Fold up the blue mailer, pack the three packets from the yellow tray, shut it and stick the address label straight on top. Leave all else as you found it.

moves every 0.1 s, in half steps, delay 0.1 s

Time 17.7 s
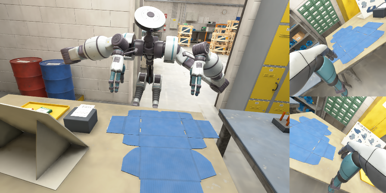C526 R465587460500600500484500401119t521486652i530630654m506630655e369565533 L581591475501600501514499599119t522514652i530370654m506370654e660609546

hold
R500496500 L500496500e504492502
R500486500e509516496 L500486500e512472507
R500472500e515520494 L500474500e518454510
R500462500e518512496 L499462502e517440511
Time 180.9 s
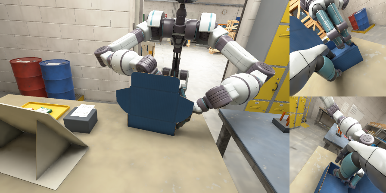C526 R544598432520598495595479477025t522535653i530581655m506581654e434559521 L547619411483598504596518477004t522453652i531430653m506429653e669560465

R498522492 L499508502499500497500
R497524494 L499510502499500493500
R497518496 L496512503498500487500
R498516499 L496514503495500484500
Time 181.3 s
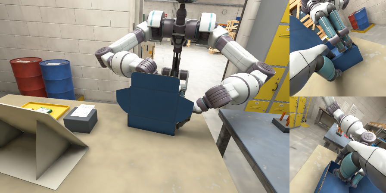C526 R544602431521598495595479478025t522535653i530581655m506581654e434561521 L547619411485599504596515477004t522453652i531430653m506429653e668559464

R498520499 L496514503495500484500
R498526499m500499501 L496516503496500482500
R498528499m500499502 L496518503497500485500
R498528499 L497518501499502490500
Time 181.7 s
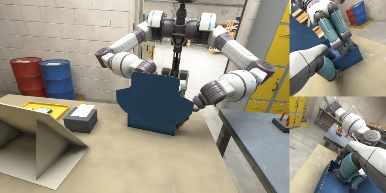C526 R544602431521597493595478478025t522535653i530580655m506581653e435562522 L547619411497600500597503477003t522454652i531431653m506430653e666556461

hold
R496528498m500500503
Rm500500504 Lt503473488
Rm500501504 L500518500499500497500
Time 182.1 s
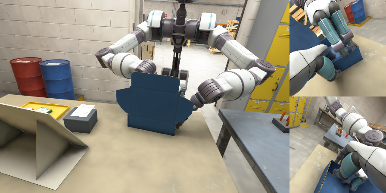C526 R544602431522597493595477478024t522535653i530580655m506580653e435562522 L547619411499600500597501477003t522454652i531431653m506430653e665555461

Ri500500499m500501504
L500516500501500498500
Ri500501500m500501504
Ri500500501m500502504
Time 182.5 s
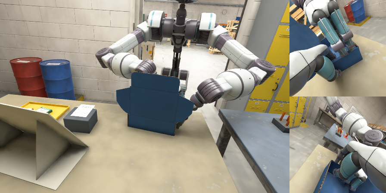C526 R544602431522597493595477478024t522535653i530580654m506580654e435562522 L547619411499600500597501477003t522454652i531431653m506430653e665555461

R496528498
R496520498
R496512498
R497504496
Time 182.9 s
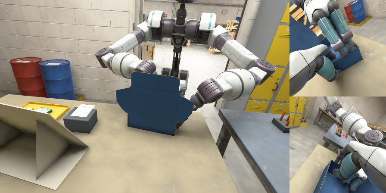C526 R544602431522597493595477478024t522536653i530580655m506580655e434562522 L547619411499600500597501477003t522454652i531431653m506430653e665555461

R496498495
R492498498m499502501
R491500500
R494508499m500499498
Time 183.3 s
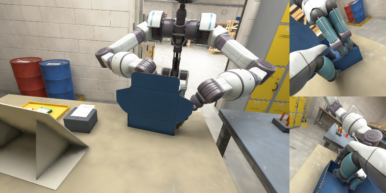C526 R543601431521598494595479478026t522536653i530580655m506583657e434561522 L547619411499600500597501477003t522454652i531431653m506430653e665555461

R496516498e500498500
R498520499m501497497
R498524499
R496530498m500496498
